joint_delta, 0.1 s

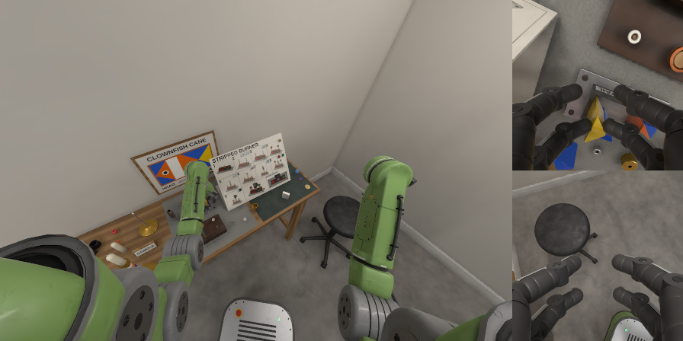R joints 12 -37 96 63 109 129 -92, 465 -384 302, 20 -47 -86, -92 -40 1, 28, tips 18 -23 147, 18 22 146, -18 23 146, -18 -23 146. L joints 13 6 36 57 40 -121 -1, 538 314 68, 2 4 -100, -87 49 0, 29, tips 18 22 147, 18 -22 147, -18 -13 144, -18 13 144. Torso joints 837. Base. Camera 111 10 832, 66 8 -75, 13 -99 0

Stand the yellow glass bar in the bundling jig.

R500500500500500500500501t500499500i500500500m500500500r500500500 L500507486495488522488500t500500500m500507497r500493497 B500500500
